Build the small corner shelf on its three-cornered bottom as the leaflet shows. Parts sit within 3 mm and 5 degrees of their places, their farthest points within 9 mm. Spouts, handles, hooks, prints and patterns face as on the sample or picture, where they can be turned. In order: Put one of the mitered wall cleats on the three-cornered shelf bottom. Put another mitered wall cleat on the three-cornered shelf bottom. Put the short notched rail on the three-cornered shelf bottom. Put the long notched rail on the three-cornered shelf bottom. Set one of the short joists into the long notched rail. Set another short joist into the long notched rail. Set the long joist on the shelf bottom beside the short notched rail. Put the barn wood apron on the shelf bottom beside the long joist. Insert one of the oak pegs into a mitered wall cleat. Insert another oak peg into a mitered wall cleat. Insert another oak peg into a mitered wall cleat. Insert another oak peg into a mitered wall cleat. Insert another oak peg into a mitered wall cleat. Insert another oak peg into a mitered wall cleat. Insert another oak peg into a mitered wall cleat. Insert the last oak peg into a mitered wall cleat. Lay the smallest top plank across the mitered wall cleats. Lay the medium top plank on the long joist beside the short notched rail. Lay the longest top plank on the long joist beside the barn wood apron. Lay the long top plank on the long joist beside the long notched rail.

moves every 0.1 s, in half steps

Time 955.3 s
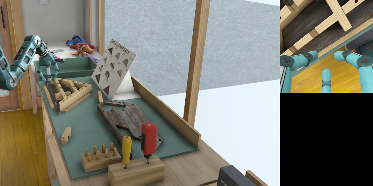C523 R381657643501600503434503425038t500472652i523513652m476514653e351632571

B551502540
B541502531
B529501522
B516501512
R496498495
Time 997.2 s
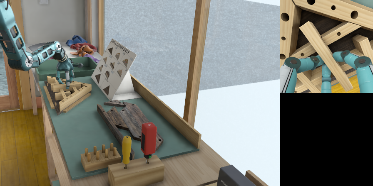C523 R401669652503600493442496419015t500488649i520512652m490506649e368611579

R500508500500502500500t500512493i473484484m518489487
R497506502500506500500t500513492i471483482m520488485
R497502505500508500500t500514492
R497500505500508500500
R497500505
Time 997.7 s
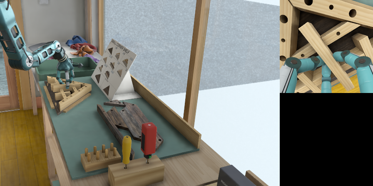C523 R401669653503600492438496422013t500489648i520512652m491505649e368610580

Ri470483481
R495500504501500502500
hold
hold
R495500507t500512493i470483482
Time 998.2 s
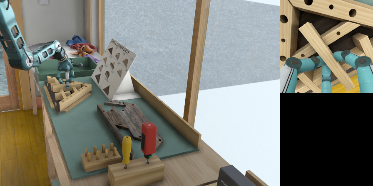C523 R401669653503600492438495422013t500490648i521512652m492505648e368610580

R495502509t500511493m517490487
hold
Rt500510494i471483483
Rm516491488
hold
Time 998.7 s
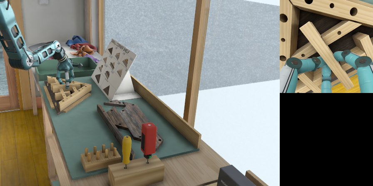C523 R400669653503600492438495422011t500491647i521512652m492504648e368610581

Rt500508495i471483483m515491489
R498502504i472484484
R500506503t500507496m514492490
R500510500i473484485
R500512500
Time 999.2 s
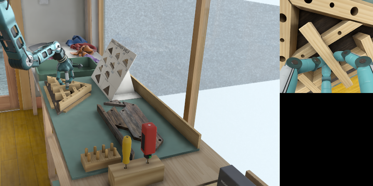C523 R400670653503600493438496422011t500492647i521512652m492504648e368610581

hold
Rt500506496m513492490
hold
R503506500
hold
Rt500506497
R502502496
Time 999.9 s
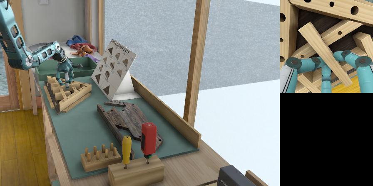C523 R400670653503600493438496422011t500492647i521512652m492504648e368610581

R501498494500500500500i474485486m513493491
R502498496t500501499i480488490m507496495
Rt500491503i491495497m495503501
Rt500484505i500500499m486508504
Rt500483505i501501500m485509504
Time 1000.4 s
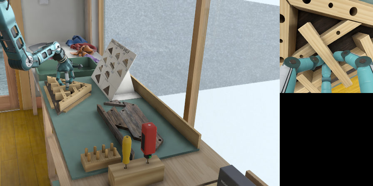C523 R400670652503600492438496422015t500488648i521512652m491505648e368611580

Rt500485504m485508504
Rt500493501m488507503
R498502501t500494501m488507503
Rt500494502m488507504
R497492500t500493502m487507504
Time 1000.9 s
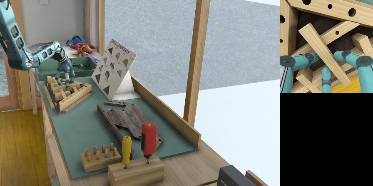C523 R400669652503600493438496422031t500476651i522513652m482511650e368610580

R497480500
R498470501t500494502m488507504
R498464501t500501501i498499500m497502502
R500470500t500506499i496498500m506497499
R500482497503500500500t500508499m509495498
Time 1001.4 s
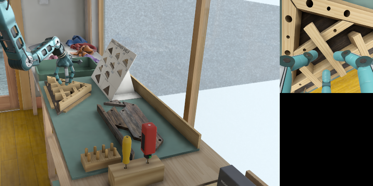C523 R400662652503600493438496422038t500473653i521512652m473515654e368610580

R503492495506500501500t500507499i496498500m508495498
R505494491507500502500t500506500i496498500m506496499
R504498489507500502500t500505500i496498500m505497500
R505500491507500502500t500505500i496498500m504497500
R502506493505500503500t500505500i496498500m504497500
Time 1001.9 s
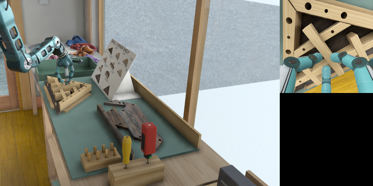C523 R401661651501600498438500422020t500482653i515509652m483510653e368612576

R502508496t500505500i496498500m505497500
Rt500505500i496498500m505497500
Rt500505500i496497500m505497500
Rt500505500i496497500m505497500
Rt500505500i495497500m505497500
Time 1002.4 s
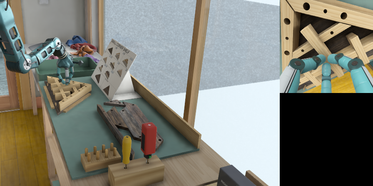C523 R401662650500600500438500422007t500489653i511506653m489506653e368612575

R500502500t500505500i495497500m505497500
R500510500502500499500t500504500i495497500m505497500
R499520498t500505498i494497497m506496497
R500528497t500506497i493496496m507496496
R502532496t500509496i490494494m511494494
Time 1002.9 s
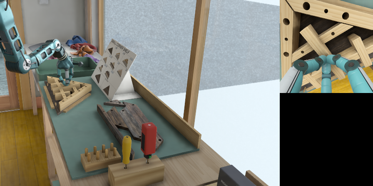C523 R401664650501600501438502422000t500494653i507504653m493504654e367612574

R499542493t500517490i478488485m522487484
R499544493t500525484i470483475m531482474
R498532494
R498530494497500502500
Rm529483476
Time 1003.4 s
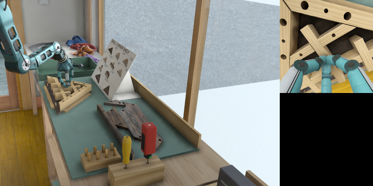C523 R402667650502600502438503422000t500494653i506503652m494503652e367612574

hold
R498528494
R499516496498500501500
R499502498500500500500
R500498500
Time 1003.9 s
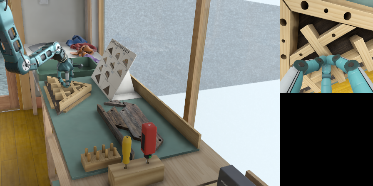C523 R402667650501600502438503422000t500494653i506503652m494503652e367613573

R500496497
R499488486
R499480470
R499482450
R498492433498500501500
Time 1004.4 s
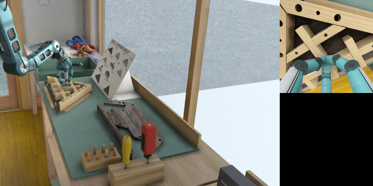C523 R401664645501600502438503422000t500494653i506503652m494503653e366614568

R497502426
R498506430497500502500
R497514448t500522486i474485479m527485479
R498518468t500515491i481489487m519489487
R498522484t500509495i490494493m511494493
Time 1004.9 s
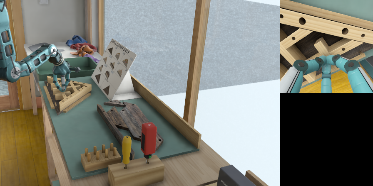C523 R401666630500600501438501422000t500494653i506503652m494503653e362616556

R499522493t500503498i496498498m504498498
R499524496
R498530494t500512493i486492491m514492491
R498530494t500520487i476486481m524486481
R498530494496500501500t500524484i471483476m529483476
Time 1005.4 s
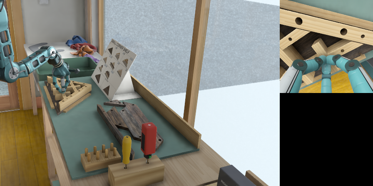C523 R400667629501600502438502422000t500494652i506503652m494503652e361616555

hold
Rt500524485
R498526494
R499514496498500501500
R500502497500500500500
R500498500
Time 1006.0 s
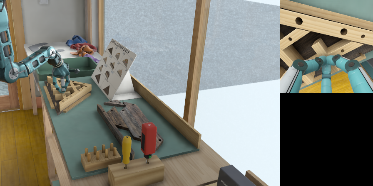C523 R400667629501600503438503421000t500494652i506503652m494503652e361616554

R500494500500500500500
R503480498501504502500
R509468493501510502500t500525485
R523470484504528505500
R537480476505546506500m529483476
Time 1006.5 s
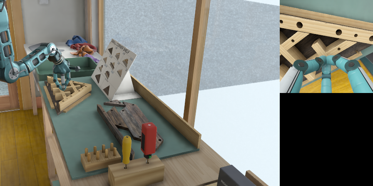C523 R402662627500600504431503427000t500494653i506503652m494503652e361616555

R549494469507558509500
R555504464509564508500
R557508460511566507500t500525484
R556508461511568507500t500519488i478487483m523487483
R556506461511566507500t500512492i485492490m515491490
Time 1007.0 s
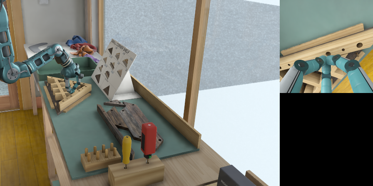C523 R416662618497599514403500475000t500494653i506503652m494503652e362616554

R555506464511566507500t500508495i490494494m510494494
R553504463509568505500t500503496i495497496m505497495
R551502465508568507500t500494499i504502499m496502499
R551500465509566508500t500488500i510506500m490506500
R551498467510566510500i510506501m490506501
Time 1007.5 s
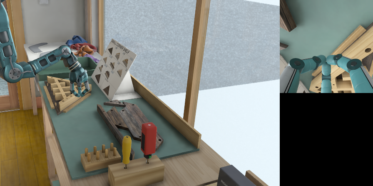C523 R430663609501597524406493534006t500488652i509505651m491505651e365616557

R550498466510566510500
R551500467509568508500i503502501m497502501
R550502466509568508500
R550500466509566508500t500501500i499500500
R548500464511566507500m501499500
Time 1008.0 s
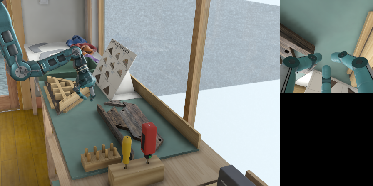C523 R442663602509595530438482576022t500481653i517510653m483510653e373614560

R548500464511566507500
R548502464511566507500
R547500466511568507500t500501500i499499500
R544500465511568507500
R544500465511566507500
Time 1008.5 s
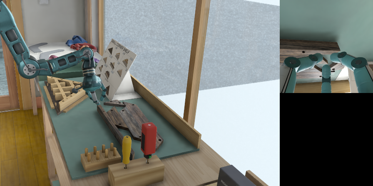C523 R455663592522593530498470595019t500483652i515509653m484509653e383612562

R545500464511566507500
R547500466512566506500
R550498466512568506500
R552496466513568507500t500497500i502501500m498501500
R558492467513566507500t500492500i507504500m494504500
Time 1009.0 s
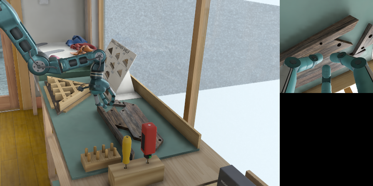C523 R468663582533591523553462576019t500482652i515509653m484509653e395607562

R558492467515566506500t500491500i508504500m493504500
R554492465515566506500
R543494461513566507500
R530498458512566508500
R518502455510566510500
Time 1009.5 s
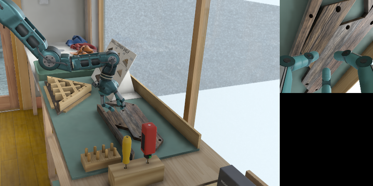C523 R480661572538591513587460528036t500474652i523513653m477513653e408600559

R504508453509568511500
R493512452507568512500
R483516452504566515500
R478514453505564516500
R476512457505562516500
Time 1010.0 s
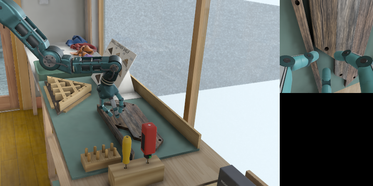C523 R478664560530595498591470472036t500474652i523513653m477513653e411598553

R479508463505556516500
R483506472504542515500
R491502482505528509500
R495500491502514506500
R498500497
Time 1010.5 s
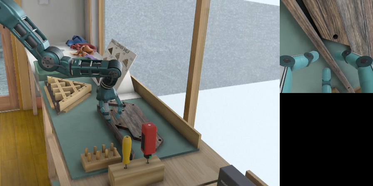C523 R474666553518598493579481442036t500474652i523513653m477513653e412598549

R500500500500500500500
hold
R500502500
R497512500
R496526498
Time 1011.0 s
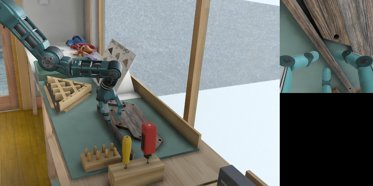C523 R474667553518598493579481442036t500474652i523513653m477513653e412598549

R496538498
R499542498
R500536500
R502526499t500503500i497498500m503498500
R503512500t500508500i492495500m508495500
